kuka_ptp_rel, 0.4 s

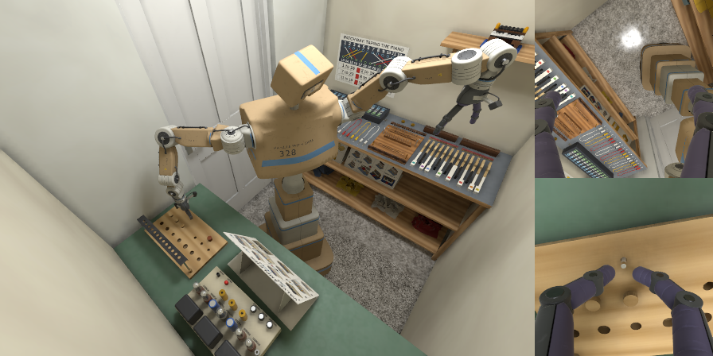R joints 81 122 -142 97 -30 -2 44, -41 -603 60, 0 0 -100, 95 32 0, 17, tips 0 -17 146, 0 17 147. L joints 148 2 146 44 -44 113 -162, 387 436 647, 0 0 -100, 0 -100 0, 126, tips 0 75 146, 0 -74 147. Torso joints 626. Base. Camera 880 -359 1227, -65 16 -74, 31 95 -7

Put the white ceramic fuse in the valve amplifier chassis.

R: PTP_REL {A1 13.03, A2 4.31, A3 -3.76, A4 -4.80, A5 -7.33, A6 -2.74, A7 -6.62}
R: GRIP(3.2)
R: SET_thumb({thumb_x 0.0, thumb_y 8.9, thumb_z 0.1})
R: SET_index({index_x 0.0, index_y -7.3, index_z -0.4})
L: PTP_REL {A1 0.21, A2 -0.09, A3 0.67, A4 1.17, A5 -1.13, A6 -1.02, A7 -0.75}
SET_torso({t1 3.7})
